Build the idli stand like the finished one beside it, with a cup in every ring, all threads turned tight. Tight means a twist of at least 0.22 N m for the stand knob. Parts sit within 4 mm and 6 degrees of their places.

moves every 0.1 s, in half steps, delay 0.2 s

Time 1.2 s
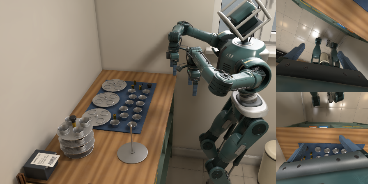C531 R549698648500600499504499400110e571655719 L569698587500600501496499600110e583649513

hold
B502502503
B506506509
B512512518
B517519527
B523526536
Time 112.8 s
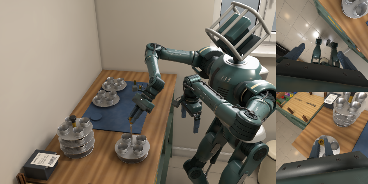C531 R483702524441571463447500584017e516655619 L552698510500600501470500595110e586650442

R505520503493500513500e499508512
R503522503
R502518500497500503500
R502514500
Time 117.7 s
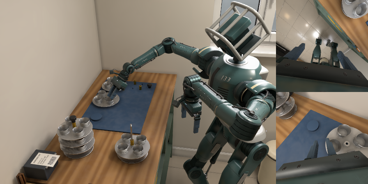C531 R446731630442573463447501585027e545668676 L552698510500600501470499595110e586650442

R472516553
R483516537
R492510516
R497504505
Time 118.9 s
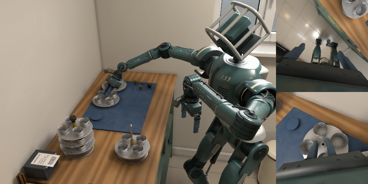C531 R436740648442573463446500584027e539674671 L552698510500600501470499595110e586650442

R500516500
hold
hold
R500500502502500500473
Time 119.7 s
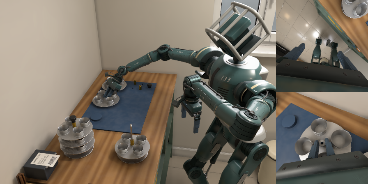C531 R436745648442573464446499584022e538677670 L552698510500600501470499595110e586650442

hold
R500482500
R500462500
R499436496
R502422490
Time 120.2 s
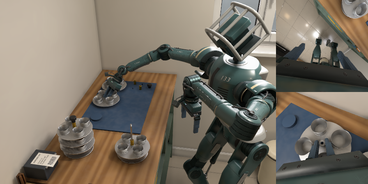C531 R436744648443574464446499584022e538677670 L552699510500600501470500595110e586650442

R508412475
R516406454
R523414434
R528426420
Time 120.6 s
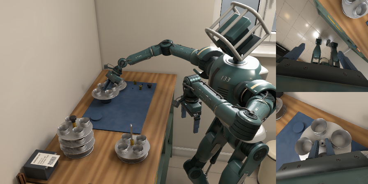C531 R438728645443574464446499584022e541670673 L552698510500600501470500595110e586650442

R531440411e509470504
R534448405
R535458402
R535466400498500500500
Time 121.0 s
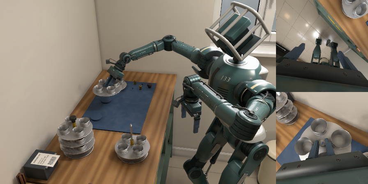C531 R445712625442574464446499584022e545662676 L552698510500600501470500595110e586650442

R536470398
R538472398
R538476396e472472470
R538480396498500501500e469470466
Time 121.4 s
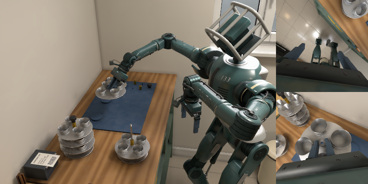C531 R452707607443574464446499584022e543660674 L552698510500600501470500595110e586650442

R538484396e467472461
R538486396e462478453
R538488396e460474445
R539490394
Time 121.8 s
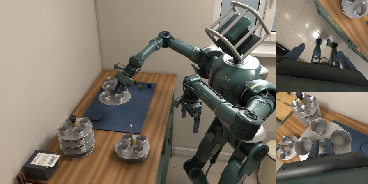C531 R460703586442573464446500584022e537654667 L552698510500600501470500595110e586650442

R539490394
R538492398
R538494396e464478421
R538494396e468476414
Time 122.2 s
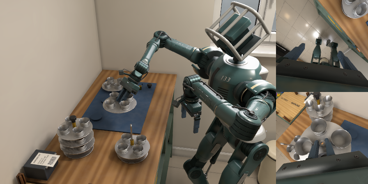C531 R470701561443573464446500584022e527648651 L552698510500600501470500595110e586650442

R538496396e471480410
R538496398e475488409
R533498407e482490415
R533500418
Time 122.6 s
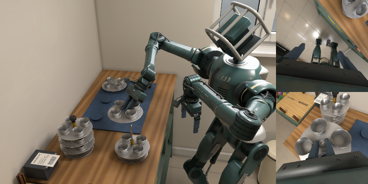C531 R477701542443574464446500584022e522645637 L552698510500600501470500595110e586650442

R524498436
R517498457
R507498479
hold
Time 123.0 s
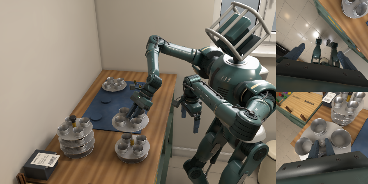C531 R483701526443574464446500584022e519644620 L552698510500600501470500595110e586650442

R500498500500500502500
hold
hold
hold
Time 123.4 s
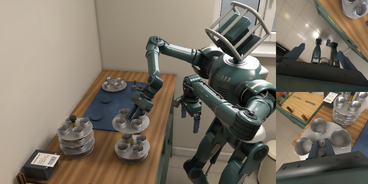C531 R484701525443573464446500584022e519644618 L552698510500600501470500595110e586650442

R500502498
R499508496
R499512496
R500514498500500502500
R504514501496500507500
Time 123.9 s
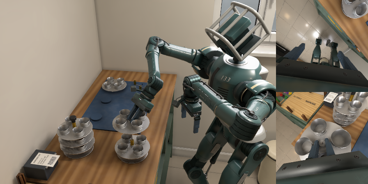C531 R484702524443573464446500584022e519645617 L552698510500600501470499595110e586650442

R506516501493500513500
R503518503494500509500e497510503
R504520501e498506500
Re500500500
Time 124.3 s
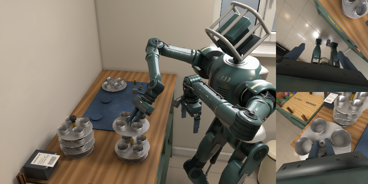C531 R484706524438568461447499585022e518647617 L552698510500600501470499595110e586650442

R506504501
hold
hold
R504510501503498495500
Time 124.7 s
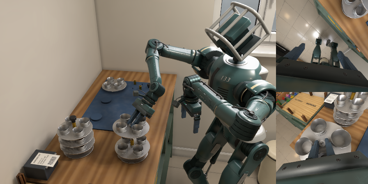C531 R484708524438568461447500585022e518648617 L552699510500600501470499595110e586650442

R502522500506498491500
R502532500506500491500
R502538500504500493500
R502548500
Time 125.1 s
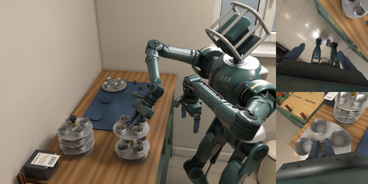C531 R484712524441571462446500584022e517649616 L552698510500600501470500595110e586650442

R501558502e493530486
R502554500
R502544500
R502530500
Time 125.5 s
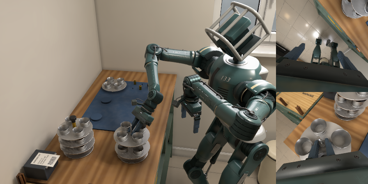C531 R484722524442573463446500584022e516654614 L552698510500600501470500595110e586650442

R502522500500500500510
R502512500500500500505
hold
hold
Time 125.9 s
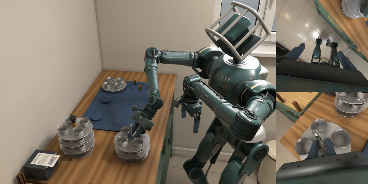C531 R484729524442573463446500584029e515659613 L552698510500600501470499595110e586650442

R501500502
R510488509
R521472514
R529460517
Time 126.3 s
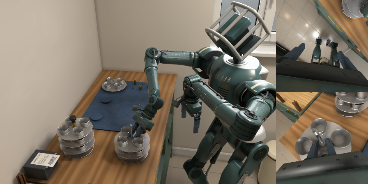C531 R485728525442573463446500584027e515658614 L552699510500600501470499595110e586650442

R531460524e508464525
R522468543500504500500e509468539
R513480563500508498500
R503488585500512500500
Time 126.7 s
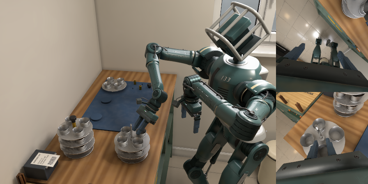C531 R490721529442573463446500584027e516654618 L552699510500600501470499595110e586650442

R499496605500516500500e519494589
R496502616500518500500e526500595
R495504618500518500500e533506599
R497506621502518500500e539512598
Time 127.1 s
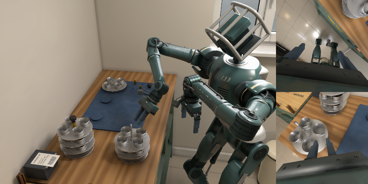C531 R490719548439573469454500589027e519651632 L552699510500600501470499595110e586650442

R497508619500518500500e548512597
R498510617500518500500e556530598
R498510617500518500500e566544599
R499512621502518500500e578546600
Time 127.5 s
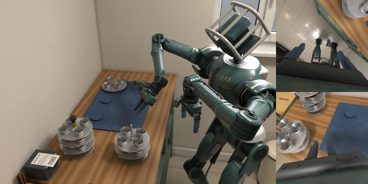C531 R489721576435573477468500595027e530655658 L552699510500600501470499595110e586650442

R500512617501518502500e585546589
R501512618500520502500e594546579
R501514620500520500500
R503514618500518500500
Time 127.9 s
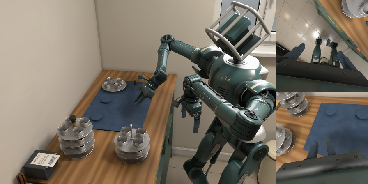C531 R488723597432572485479500598027e542662674 L552698510500600501470499595110e586650442

R505516619502518500500
R506516617502518500500
R506516617500518500500
R505516619500520500500
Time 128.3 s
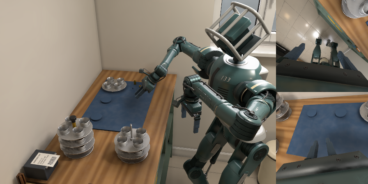C531 R489726623431572494492500600027e564671687 L552698510500600501470499595110e586650442

R508518617500520500500e588524512
R510518618501518502500e583526504
R512518618501518502500e576520500
R514520617500518500500e565512498
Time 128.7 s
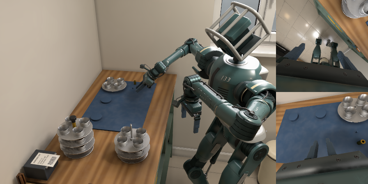C531 R490729647430572504505500600027e583676691 L552698510500600501470499595110e586650442

R513522613500518500500
R515524607502518500500
R514522592502516500500
R512520567500512500500
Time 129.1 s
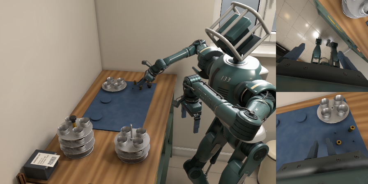C531 R492734672431571513518500598027e598679691 L552698510500600501470499595110e586650442

R510518544
R505512520500502500500
R502506507
hold
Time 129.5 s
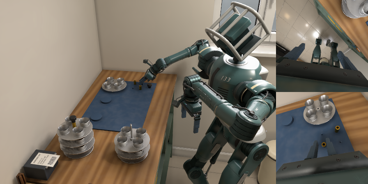C531 R494738685432571518525500597027e603679691 L552698510500600501470499595110e586650442

hold
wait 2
R498512500
R497526497
R496534499
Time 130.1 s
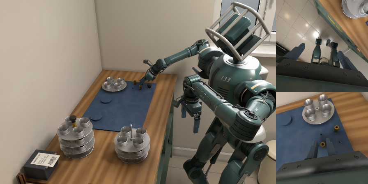C531 R494738685432571518525500597027e603679691 L552698510500600501470499595110e586650442

R500534500
R502530500e499518498
R502526500e497518497
R500516500e496506499
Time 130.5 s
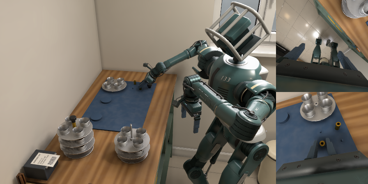C531 R494745685432571518525500597027e600680691 L552698510500600501470499595110e586650442

Re498502500
hold
R500500500500500500473
hold
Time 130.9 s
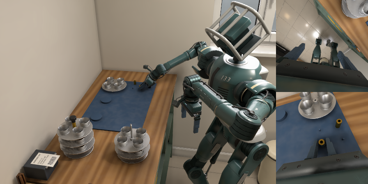C531 R494748685432571518525500597027e600682691 L552698510500600501470499595110e586650442

hold
hold
hold
hold
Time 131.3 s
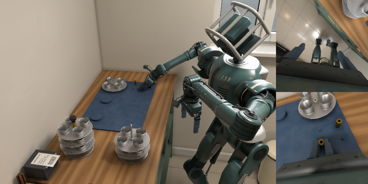C531 R494748685432571518525500597017e600682691 L552698510500600501470499595110e586650442

R500482500
R499462498
R496442484500498500500
R491432469500496500500
R486432441500490500500
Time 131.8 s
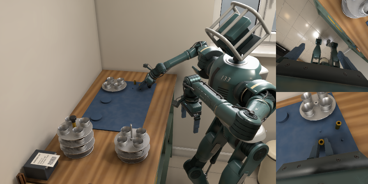C531 R494744684432571518525500597017e601681691 L552698510500600501470500595110e586650442

R480438417500484500500
R479448404500482500500
R478454398500482500500
R481460394500480502500
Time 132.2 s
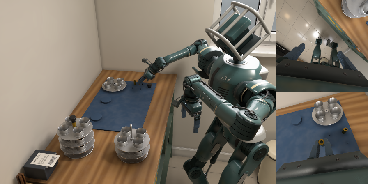C531 R491731673431571513518500598017e599678691 L552698510500600501470500595110e586650442

R483462393500480502500e446496501
R486466391500480500500
R486468391500480500500
R489472388498480500500
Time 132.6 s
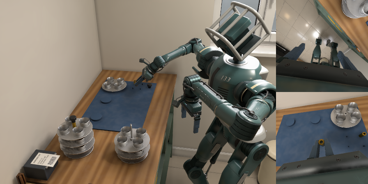C531 R488722651429571504505500600017e588676692 L552699510500600501470500595110e586650442

R491472388498480500500
R493474389500480500500
R495476389500482500500
R497478388500482500500
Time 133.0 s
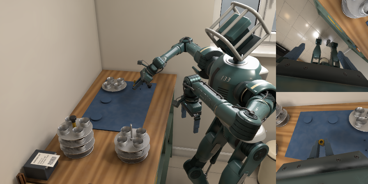C531 R486715628430571493490500600017e572672690 L552698510500600501470500595110e586650442

R497478390500482500500e412464455
R497478388498482500500
R497478388500482502500
R502482385500482500500
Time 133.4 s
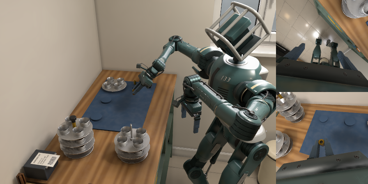C531 R485710601432571483476499597017e549664679 L552698510500600500470500595110e586650442

R502482385500482500500
R504482386498482500500e431470421
R503482387498482500500e440468419
R505482388500484502500
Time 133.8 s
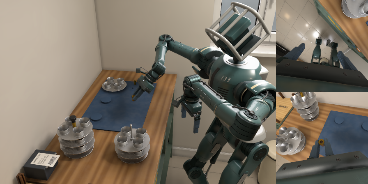C531 R486706578434571475463499593017e533658663 L552698510500600500470500595110e586650442

R507486388500484502500
R507488388500486500500e457482409
R507488390500486500500e464482404
R505490398500490500500e472486413
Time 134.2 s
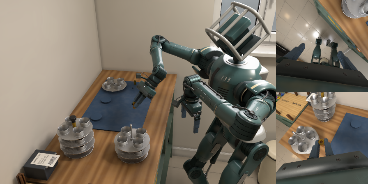C531 R488703557437571468454499589017e524654649 L552698510500600501470500595110e586650442

R504494410498492500500e479496419
R502496433e487498437
R501498455
R500498477500498502500
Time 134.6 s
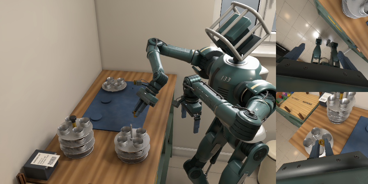C531 R489702535440571463447500585017e518651630 L552699510500600501470500595110e586650442

hold
hold
hold
hold
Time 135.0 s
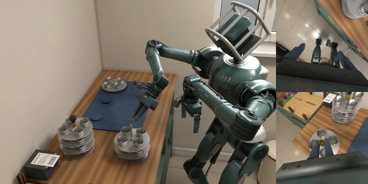C531 R489701529440571462446500584017e517651624 L552698510500600501470500595110e586650442

R493500494
R484502488
R480502483
R480502481
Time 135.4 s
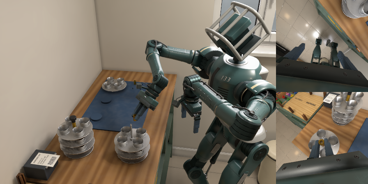C531 R488701528440571462446500584017e517652623 L552698510500600501470500595110e586650442

R482504483
R483508485
R490512491
R497516497
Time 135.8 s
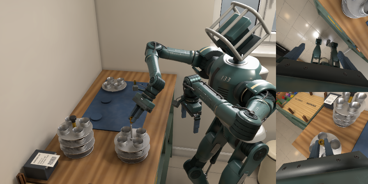C531 R484702524440571462446500584017e516653620 L552698510500600501470500595110e586650442

R501518502496500507500
R503520503493500513500
R504520501
R504518501e499508498
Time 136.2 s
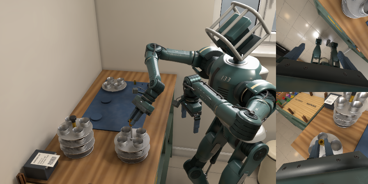C531 R484705524438568461446499584017e516655619 L552698510500600501470499595110e586650442

R502514500e500498500
hold
hold
hold
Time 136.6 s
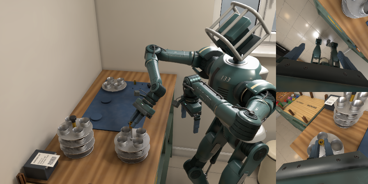C531 R484708524436566460446500584017e516657620 L552699510500600501470499595110e586650442

R502512500503500495500
R500526500504500491500
R500540500504500491500
R500546500504500493500
R500552500
